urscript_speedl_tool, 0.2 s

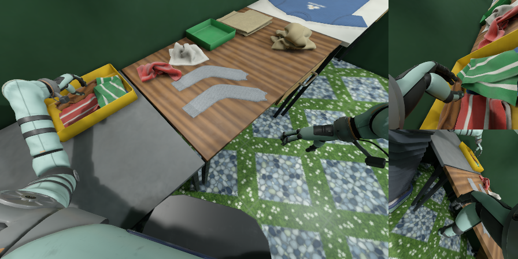R 314 444 187, 1 100 0, -92 1 38, 61, tips 13 3 105, 18 77 106, 4 77 105. L -502 416 458, 2 93 35, -5 36 -93, 26, tips 13 -20 104, 17 -59 106, 4 -58 105. Base. Head 14 49. Camera 1286, -4 86 50, 100 5 0

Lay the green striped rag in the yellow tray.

speedl(in_tool([0.000, 0.000, 0.000, 0.00, 0.00, 0.00]), a=5) # right
rq_move(61) # right
set_thumb([0.000, 0.000, 0.000]) # right
set_index([0.000, 0.000, 0.000]) # right
set_middle([0.000, 0.000, 0.000]) # right
speedl(in_tool([-0.005, -0.073, 0.082, 0.14, 0.00, -0.03]), a=5) # left
rq_move(174) # left
set_thumb([0.000, 0.000, 0.000]) # left
set_index([0.000, 0.000, 0.000]) # left
set_middle([0.000, 0.000, 0.000]) # left
set_base([0.000, 0.000, 0.00])
set_head([0.00, 0.00])
